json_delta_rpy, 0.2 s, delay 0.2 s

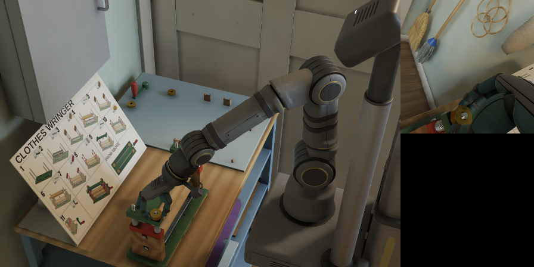R 377 268 186, -1 0 -100, 88 48 -1, 22, tips 12 21 104, 18 56 105, 3 56 105. Base. Camera -87 1102 1249, 29 -70 -65, -93 -38 -1

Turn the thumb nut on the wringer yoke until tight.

{"arm": {"position": {"x": 0.6, "y": 0.3, "z": 0.5}, "rotation": {"roll": 0.1, "pitch": 0.1, "yaw": -24.1}, "grip": 0.09}}
